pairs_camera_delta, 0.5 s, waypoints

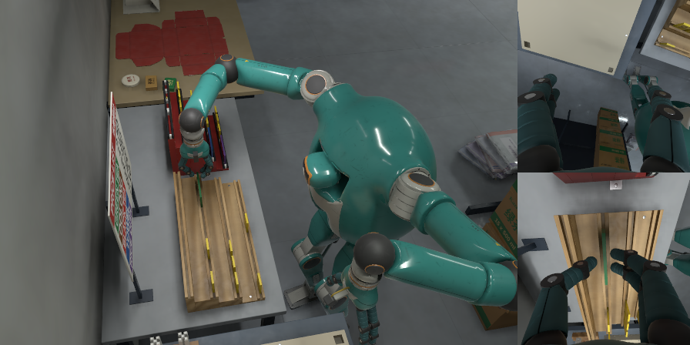R -203 0 1503, -3 64 76, 98 -12 15, 19, tips 0 -18 145, 12 17 147, -12 17 147. L 194 296 982, -4 66 75, -42 -69 58, 126, tips 0 75 145, 12 -74 147, -12 -74 147. Base. Camera 2083, 4 -65 -76

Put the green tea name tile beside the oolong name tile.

R: position x=+1 y=+20 z=+15 rotation rx=-0.2 ry=+0.2 rz=+0.4 thumb thumb_x=+0 thumb_y=+2 thumb_z=+0 index index_x=+0 index_y=-2 index_z=+0 middle middle_x=+0 middle_y=-2 middle_z=+0 | L: position x=+0 y=+0 z=+0 | base forward=+0 left=+0 turn_left=+0.0
